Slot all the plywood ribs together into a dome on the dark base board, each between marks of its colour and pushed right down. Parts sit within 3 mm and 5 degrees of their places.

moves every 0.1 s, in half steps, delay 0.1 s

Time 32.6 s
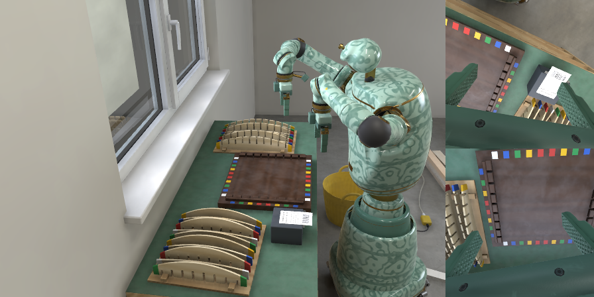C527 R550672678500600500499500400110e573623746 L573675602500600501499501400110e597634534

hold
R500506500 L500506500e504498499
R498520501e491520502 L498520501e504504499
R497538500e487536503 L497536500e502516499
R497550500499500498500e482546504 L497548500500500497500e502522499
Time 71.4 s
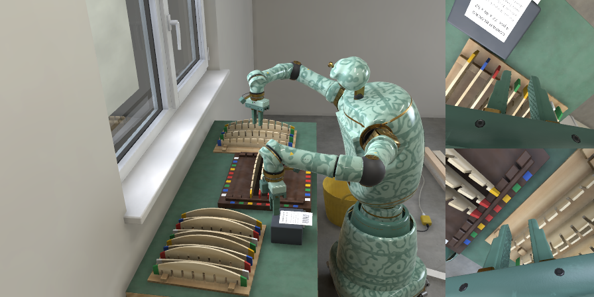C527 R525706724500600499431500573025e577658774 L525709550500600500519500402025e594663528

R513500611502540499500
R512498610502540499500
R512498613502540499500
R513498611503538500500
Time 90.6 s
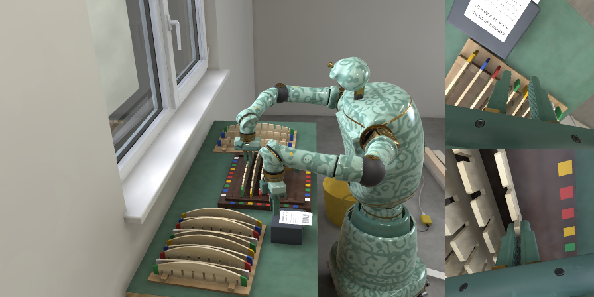C527 R509731664499600497402499520005e551669725 L525709550500600500519500402025e594663528

R502512499504500499500
R502508499
hold
hold
hold
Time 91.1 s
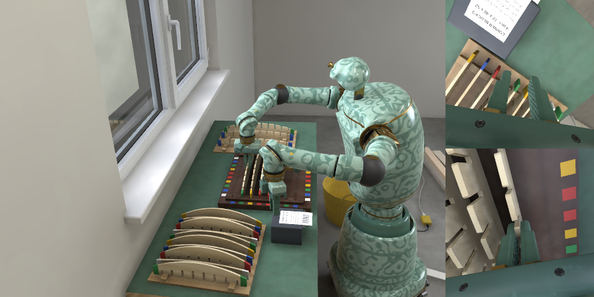C527 R509733664500600500402500520005e551670722 L525709550500600500519500402025e594663528

R500500500
R500498500500500500520
hold
hold
hold
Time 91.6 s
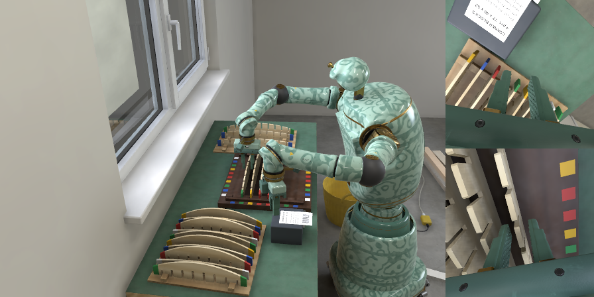C527 R508733664500600500402500520025e551670722 L525709550500600500519500402025e594663528

R503496500
R503480500
R501456502
R502430503
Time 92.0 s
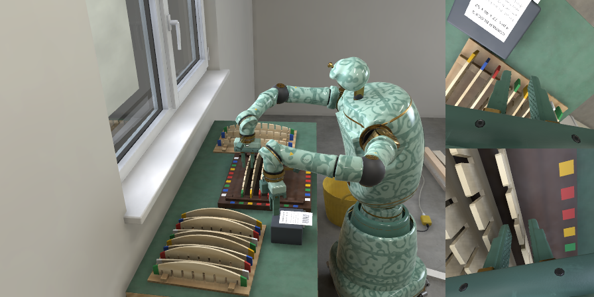C527 R509730664500600500402500520025e551669722 L525709550500600500519500402025e594663528

R503414510
R508420539
R514436570500502500500
R517460591499516498500
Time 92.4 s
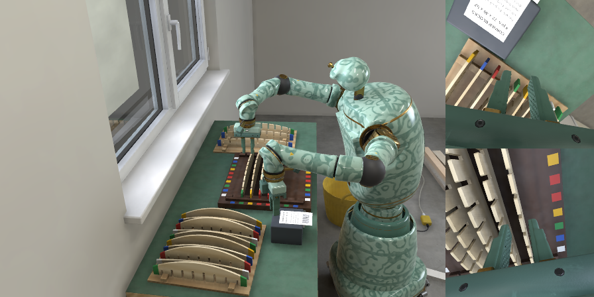C527 R510714670499600500402499520025e553659726 L525709550500600500519500402025e594663528

R519476599499530498500
R520488604502538499500
R520494606502540499500
R518496605502540499500
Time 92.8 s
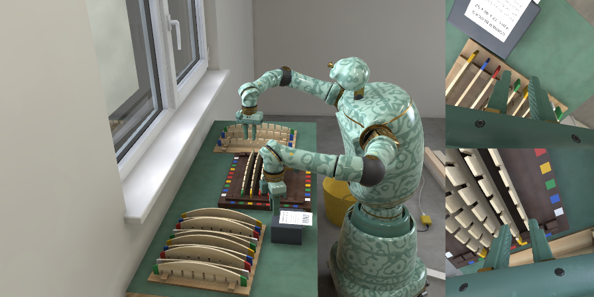C527 R513709691499600500409500541025e559655745 L525709550500600500519500402025e594663528

R520496606500540500500
R521496605502538499500
R521496605502538499500
R518496605502540499500
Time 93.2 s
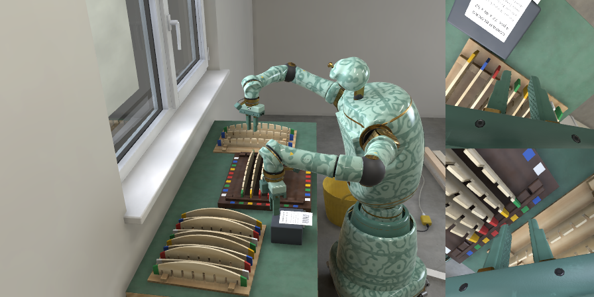C527 R518708713499600500424500565025e568656762 L525709550500600500519500402025e594663528

R518496605500540500500
R518494605500538500500
R521496605502538499500
R520496604502540499500
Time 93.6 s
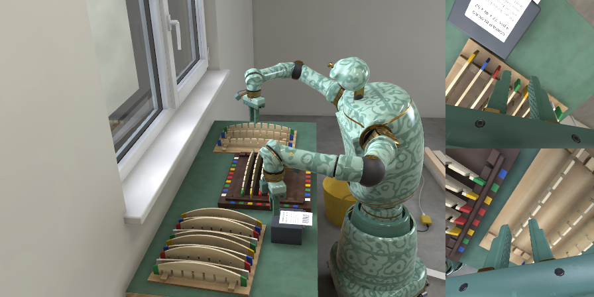C527 R522707735499600499445500584025e579658776 L525709550500600500519500402025e594663528

R518496605502540499500
R520494606502540499500
R520494604502538499500
R518494605500538500500
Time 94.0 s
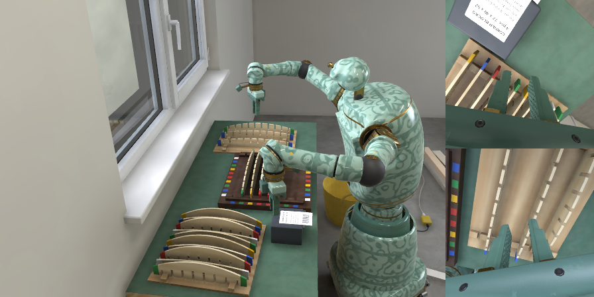C527 R526706757500600500472500596025e591661784 L525709550500600500519500402025e594663528

R517496603500538500500
R517496593502540499500
R514496580502540499500
R511496560503540500500
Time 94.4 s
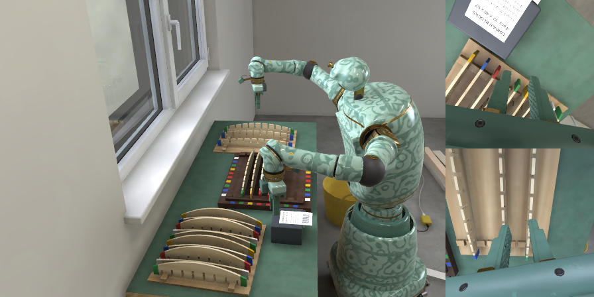C527 R529706776500600499496501600025e599663789 L525709550500600500519500402025e594663528

R506498541503536500500
R504498522502522499500
hold
hold
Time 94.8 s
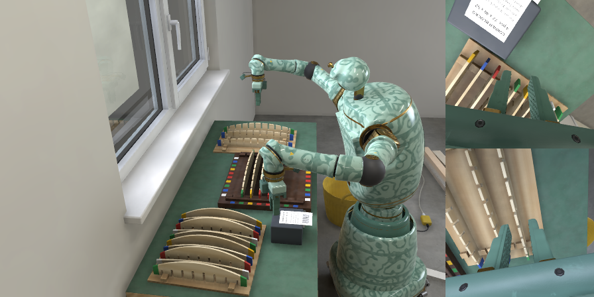C527 R531705785500600500521500598025e601664790 L525709550500600500519500402025e594663528

hold
hold
R500518497
R499538493
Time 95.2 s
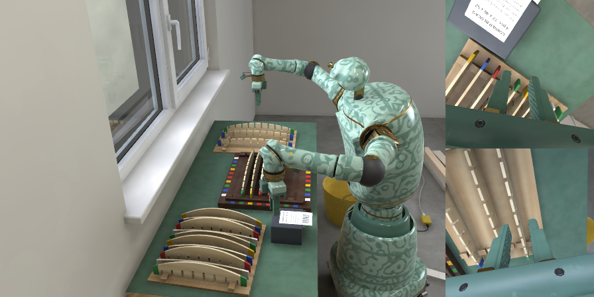C527 R531706785500600500521500598025e601664790 L525709550500600500519500402025e594663528

R498560491
R497576487
R497584487
R499582488
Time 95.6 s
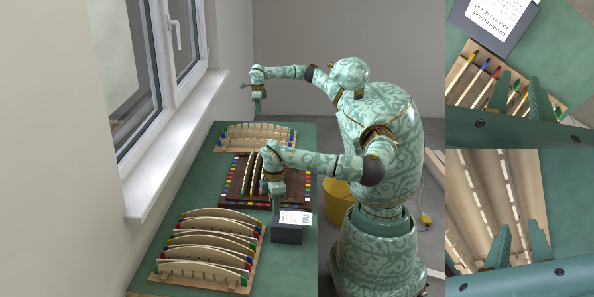C527 R530720783501600501521499598025e601669791 L525709550500600500519500402025e594663528

R499572493
R499558496
R502542499
R502530499
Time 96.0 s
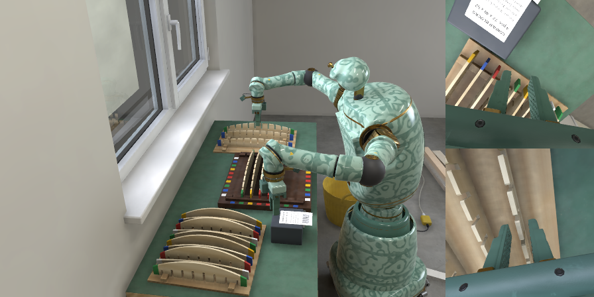C527 R530734782501600501521499598025e601674791 L525709550500600500519500402025e594663528

R500514500
R500504500498500501500
hold
R501498502500500500475
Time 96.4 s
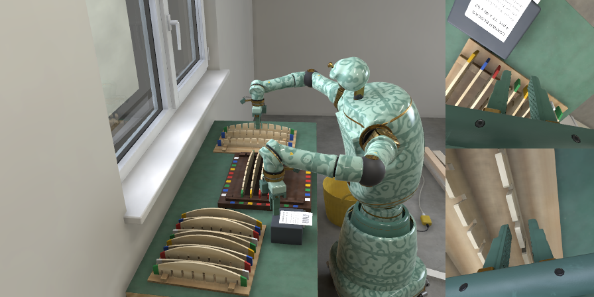C527 R530737782500600500521500598025e601675791 L525709550500600500519500402025e594663528

hold
hold
R502498499
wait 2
R500478500
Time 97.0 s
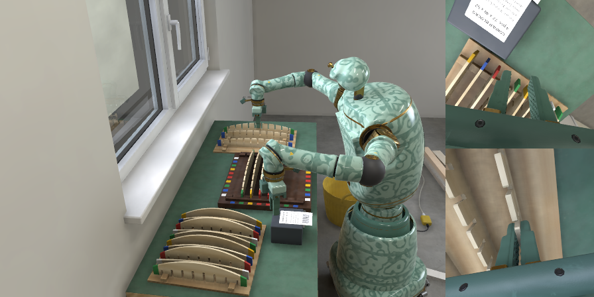C527 R530737782501600500521500598005e601675791 L525709550500600500519500402025e594663528

R500454500
R503428500
R503412498e504468499
R507406479
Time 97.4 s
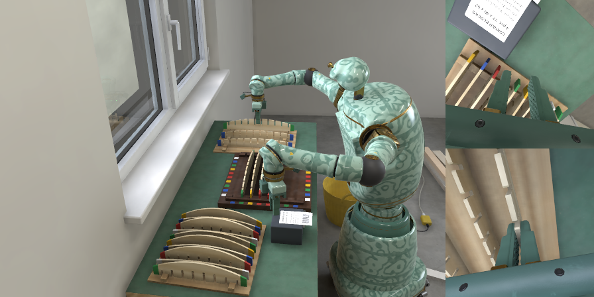C527 R530731782500600500521500598005e602673791 L525709550500600500519500402025e594663528

R510412457500498500500
R514432431500484500500
R518456412502470499500
R519478401502462499500
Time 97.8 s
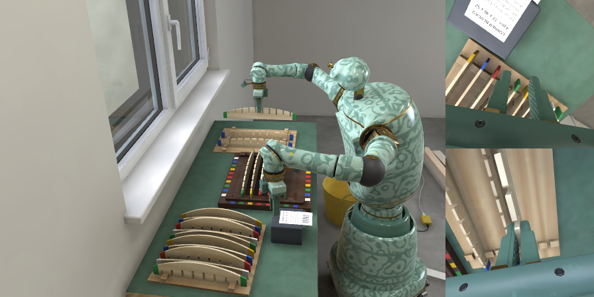C527 R531712776499600500519500598005e601666790 L525709550500600500519500402025e594663528

R520490396499460498500
R522496394499460498500
R522498394499460498500
R522500394499462498500
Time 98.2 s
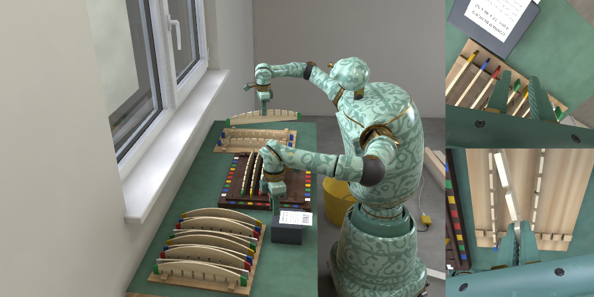C527 R535708752500600501488499599005e597664788 L525709550500600500519500402025e594663528

R522500394497462500500e458484472
R522500394497460500500e454480467
R522500394500460500500
R523502393500460500500
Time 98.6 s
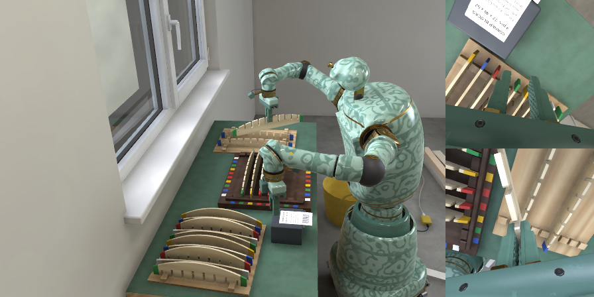C527 R539708730500600501461499592005e588660782 L525709550500600500519500402025e594663528

R520502393497460500500
R522500394497462500500
R522500394499462498500
R523500393499460498500
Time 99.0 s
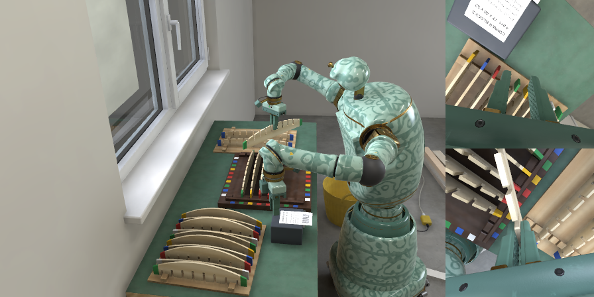C527 R543708707500600501436499577005e576657772 L525709550500600500519500402025e594663528

R522500394499460498500
R520500396497462500500
R520500393497462500500
R522504394497460500500
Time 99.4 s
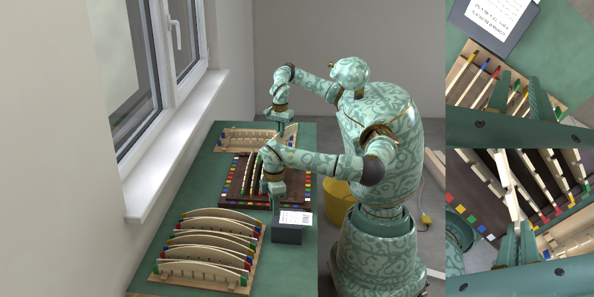C527 R547708685500600501417500556005e564654755 L525709550500600500519500402025e594663528

R520512396500460500500
R519528401500460500500
R518546412497464500500
R513562442497478500500
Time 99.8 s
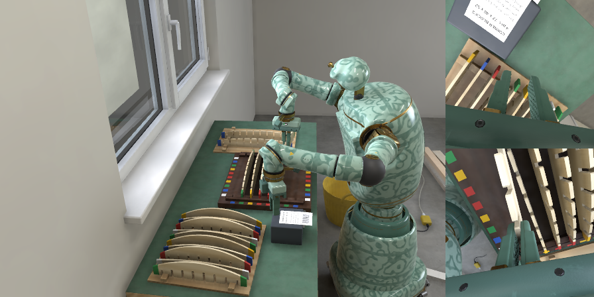C527 R551711663500600501404500529005e556654735 L525709550500600500519500402025e594663528

R506568472
R503558488
R502540496
R502520499
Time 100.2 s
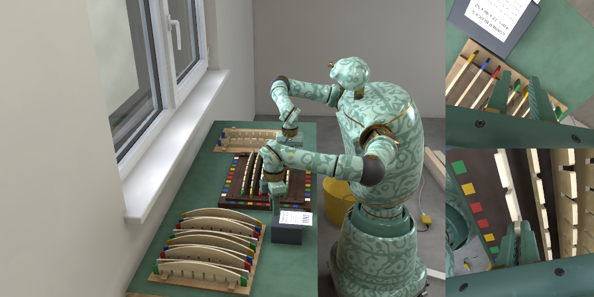C527 R553723655500600501402500520005e553662727 L525709550500600500519500402025e594663528

hold
hold
hold
R502502499498498501500
R500508497
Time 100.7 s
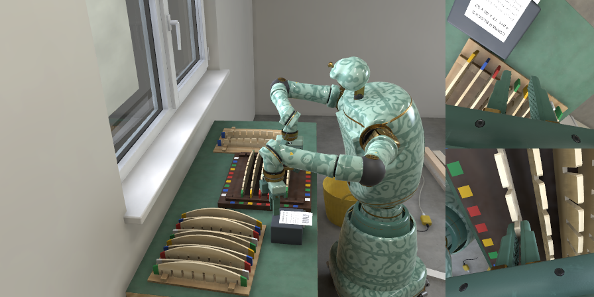C527 R553727655500600500402500520005e552663727 L525709550500600500519500402025e594663528

R502510499496500501500
R502510499
R502508503
R501506504498500501500
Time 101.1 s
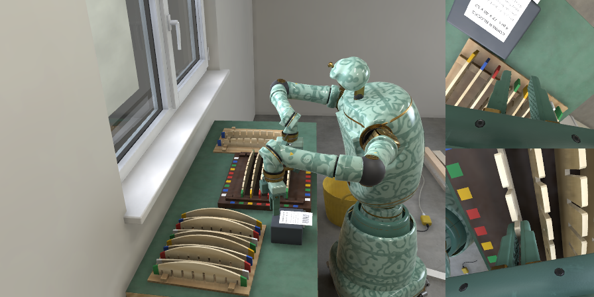C527 R553729655500600498402500520005e552665727 L525709550500600500519500402025e594663528

R501504504
R501504502
R503506500
R503510500502500499500
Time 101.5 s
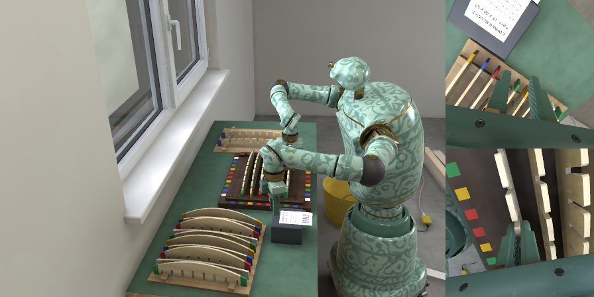C527 R553730655499600497402500520005e552666728 L525709550500600500519500402025e594663528

R502512499504500499500
R502514499504500499500
hold
R500504500500500500500
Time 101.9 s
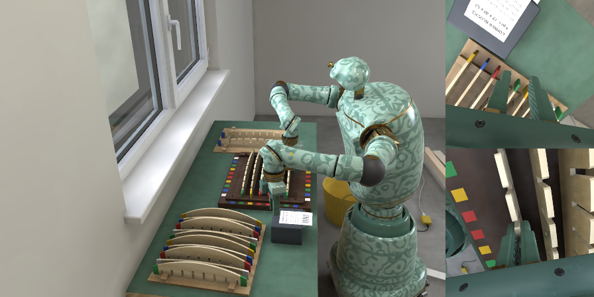C527 R553732655500600500402500520005e551667726 L525709550500600500519500402025e594663528

hold
hold
R500502500
R500498500500500500520
hold
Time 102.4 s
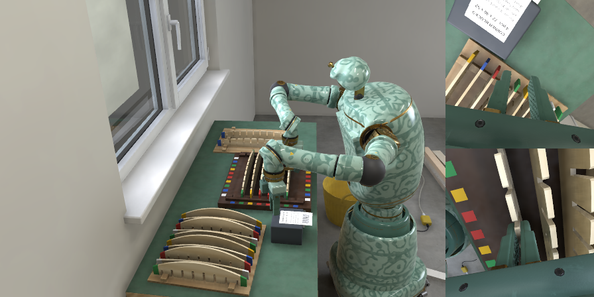C527 R553733655500600500402500520005e551667726 L525709550500600500519500402025e594663528

hold
hold
R503496500
R503484500
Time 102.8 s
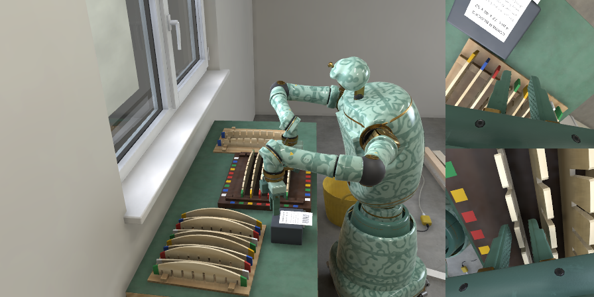C527 R553732655500600500402500520025e551667726 L525709550500600500519500402025e594663528

R501466502
R501446502
R501430502
R499424511
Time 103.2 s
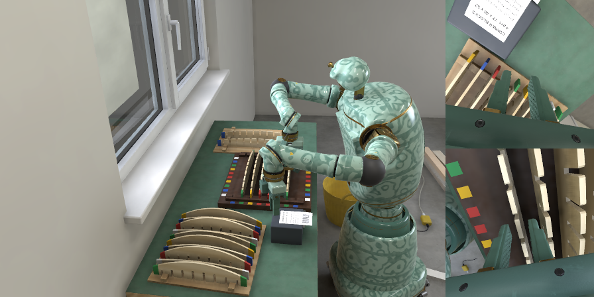C527 R553726655500600500402500520025e552663727 L525709550500600500519500402025e594663528

R494424525500502500500
R484440548500516500500
R477460568500530500500
R473476579500538500500
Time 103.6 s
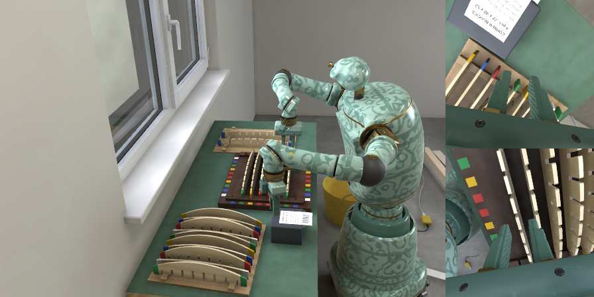C527 R551711660500600500403500524025e556654732 L525709550500600500519500402025e594663528

R473486582502538499500
R472492585502538499500
R474496584500538500500
R472498585501540502500
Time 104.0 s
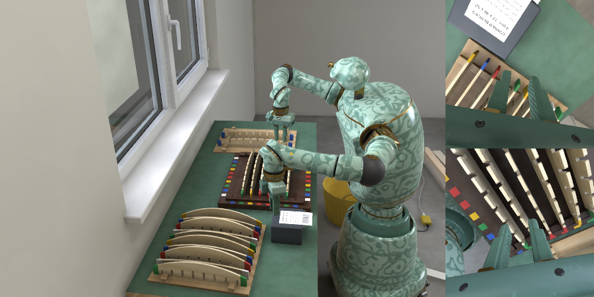C527 R545707678500600500413500550025e561653748 L525709550500600500519500402025e594663528

R472498585503540500500
R473496582502538499500
R471496583500538500500
R472496585501538502500
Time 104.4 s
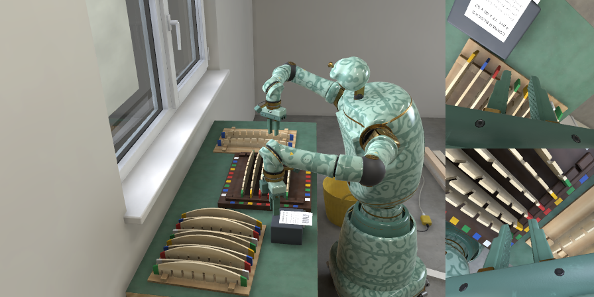C527 R539707696500600500432500573025e568655762 L525709550500600500519500402025e594663528

R474496584501538502500
R471496583500540500500
R471498583502540499500
R472496585503538500500
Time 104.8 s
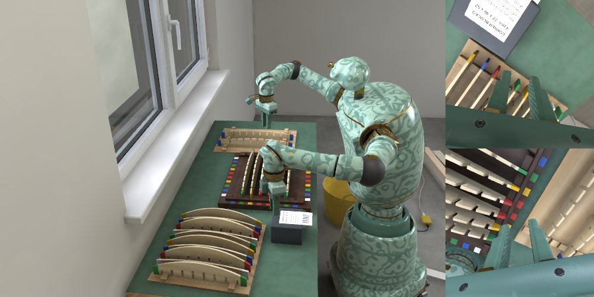C527 R533706714500600499455501589025e576657772 L525709550500600500519500402025e594663528

R473496582501538502500
R474496581500538500500
R475498578500538500500
R477498568501538502500
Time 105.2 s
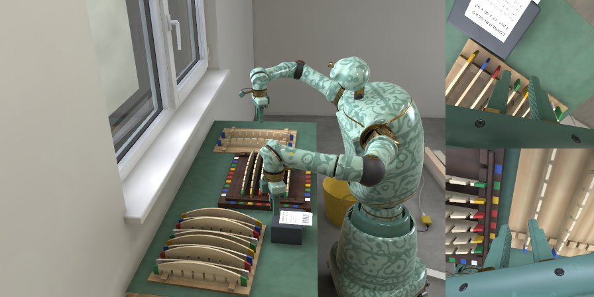C527 R527706732500600500483500598025e582659778 L525709550500600500519500402025e594663528

R480496556503538500500
R486496541502538499500
R491498527500536500500
R497498515501522502500
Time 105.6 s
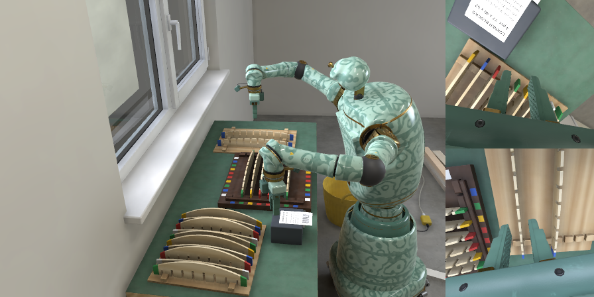C527 R523705744501600500511500599025e585660780 L525709550500600500519500402025e594663528

R499498506
hold
hold
hold
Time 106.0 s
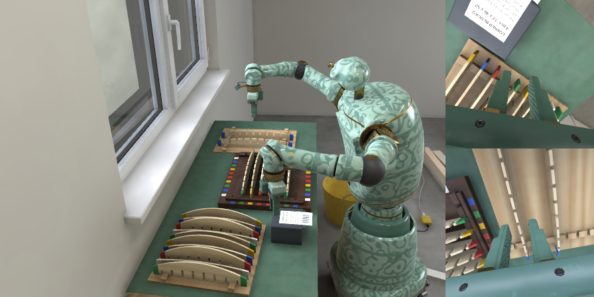C527 R522705746500600500521500598025e585660780 L525709550500600500519500402025e594663528

R502520496
R499544493
R498568491
R497582490
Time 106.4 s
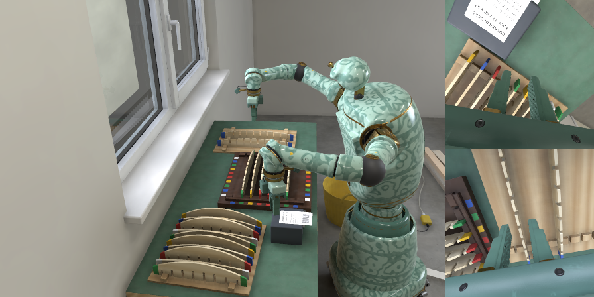C527 R522712745500600501521499598025e585662781 L525709550500600500519500402025e594663528

R497592487
R497590487
R500580490
R502568496
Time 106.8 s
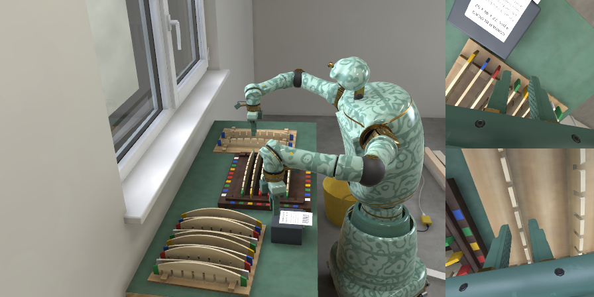C527 R521731743500600501521499598025e582670781 L525709550500600500519500402025e594663528

R502550499e497516500
R500534500
R500516500
hold
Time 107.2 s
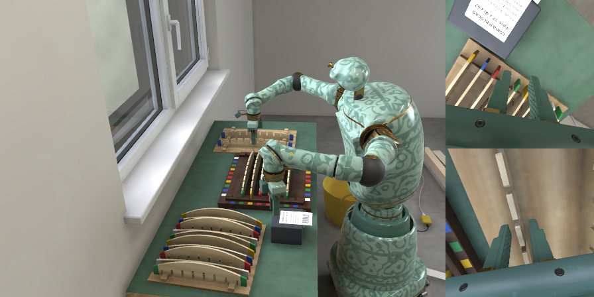C527 R521741742500600501521499598025e581675781 L525709550500600500519500402025e594663528

hold
R500498500500502500475
hold
hold
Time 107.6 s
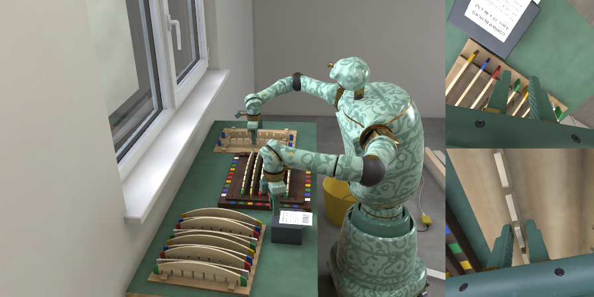C527 R521741743500600501521499598019e581675781 L525709550500600500519500402025e594663528

hold
hold
hold
R503488500
R503476500
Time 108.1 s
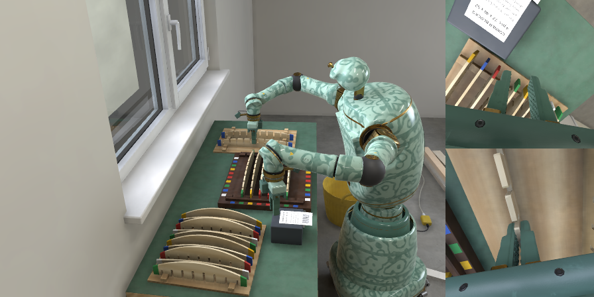C527 R521741742500600501521499598005e581675781 L525709550500600500519500402025e594663528

R502460499
R502450499
R499440496
R497436487500496500500
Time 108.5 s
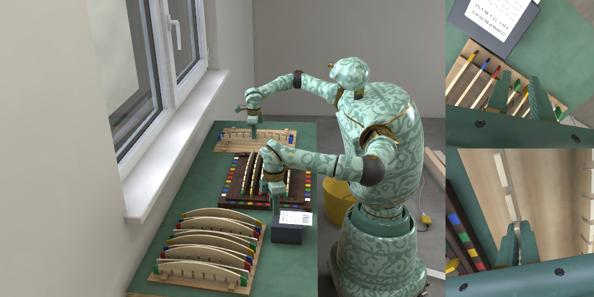C527 R521732742500600501521499598005e582672781 L525709550500600500519500402025e594663528

R492442471500482500500
R490452455500470500500
R487464444500464500500
R485474438500462500500
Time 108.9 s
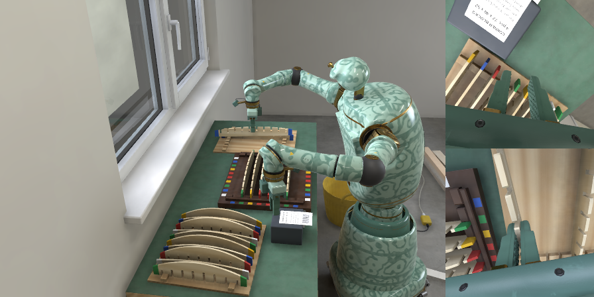C527 R519721735500600500506500600005e579666777 L525709550500600500519500402025e594663528

R482482435500462500500
R483490432500462500500
R483494432498460501500
R483498432498462501500
